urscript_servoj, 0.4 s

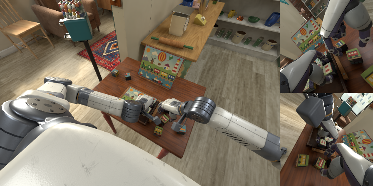R joints 60 26 -87 113 52 -55 17, 403 65 73, 0 0 -100, 31 95 0, 47, tips 15 16 124, 24 78 126, 6 78 125, -10 41 66, -22 39 59. L joints 31 53 -74 135 -1 -83 83, 401 169 44, 12 1 -99, -99 -5 -12, 49, tips 15 -16 124, 24 -78 126, 7 -81 125, -10 -40 66, -22 -40 58. Torso joints 686. Camera 113 38 628, 50 31 -81, 53 -85 0
servoj([1.0552, 0.4564, -1.5165, 1.9701, 0.9028, -0.9620, 0.2961]) # right
rq_move(130) # right
set_thumb([0.015, 0.016, 0.124]) # right
set_index([0.024, 0.078, 0.126]) # right
set_middle([0.006, 0.078, 0.125]) # right
set_ring([-0.010, 0.041, 0.066]) # right
set_little([-0.022, 0.039, 0.059]) # right
servoj([0.5360, 0.9279, -1.2923, 2.3570, -0.0117, -1.4473, 1.4400]) # left
rq_move(126) # left
set_thumb([0.015, -0.016, 0.124]) # left
set_index([0.024, -0.078, 0.126]) # left
set_middle([0.007, -0.081, 0.125]) # left
set_ring([-0.010, -0.040, 0.066]) # left
set_little([-0.022, -0.040, 0.058]) # left
set_torso([0.686])

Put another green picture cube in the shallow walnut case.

servoj([1.0531, 0.4561, -1.5180, 1.9650, 0.9029, -0.9579, 0.2925]) # right
set_middle([0.006, 0.079, 0.125]) # right
set_ring([-0.010, 0.041, 0.065]) # right
servoj([0.4504, 0.9295, -1.3564, 2.3391, -0.3967, -1.4069, 1.5450]) # left
rq_move(129) # left
set_middle([0.006, -0.078, 0.125]) # left
set_little([-0.022, -0.040, 0.059]) # left
set_torso([0.687])
